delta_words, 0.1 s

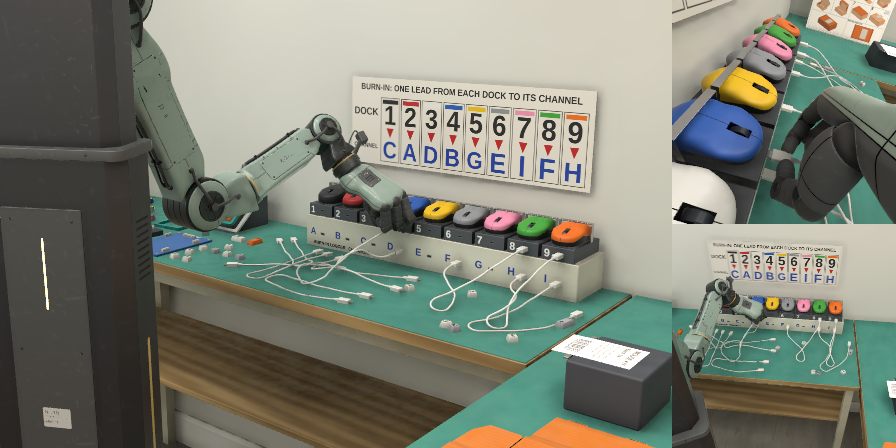R 126 471 1821, 26 93 27, 69 2 -72, 0, tips 21 43 127, 24 69 130, 8 55 75, -14 52 67. Base. Camera 552, 0 24 97, 100 0 0

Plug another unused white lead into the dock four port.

R right 3 away 5 tipaway 2 tipright 1t505519490i504482488m500500500r500500500 B500500500
